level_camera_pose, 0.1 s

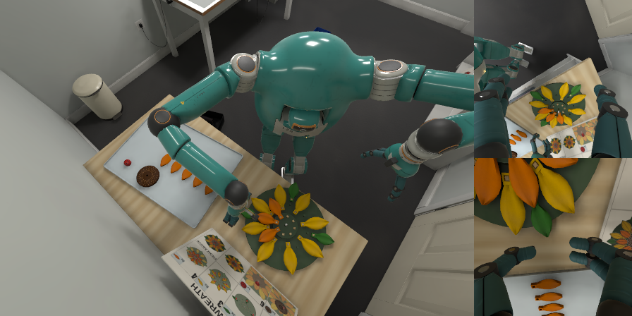R -32 851 176, 0 100 -1, -58 -1 -81, 46, tips 0 -32 130, 12 31 131, -12 31 131. L 408 652 240, 1 100 0, 24 0 -97, 126, tips 0 75 145, 12 -74 147, -12 -74 147. Base. Camera 1711, -4 90 43, 100 5 0
R492713294500600499442499419046t500500500i500500500m500500500 L602663310501600500524500403126t500500500i500500500m500500500 B500500500

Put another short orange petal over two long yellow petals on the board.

R483713301500600500410500456047
